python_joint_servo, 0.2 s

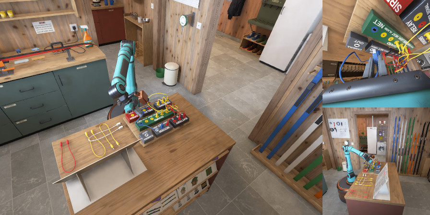R joints 12 -7 106 40 79 -89, 617 22 167, 22 59 -78, -94 35 0, 12. Base. Camera 1442 -66 979, -71 20 -67, 23 97 4
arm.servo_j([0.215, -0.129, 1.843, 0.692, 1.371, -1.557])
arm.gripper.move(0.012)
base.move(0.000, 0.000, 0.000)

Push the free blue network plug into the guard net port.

arm.servo_j([0.279, -0.025, 1.829, 0.838, 1.663, -1.948])
arm.gripper.move(0.000)
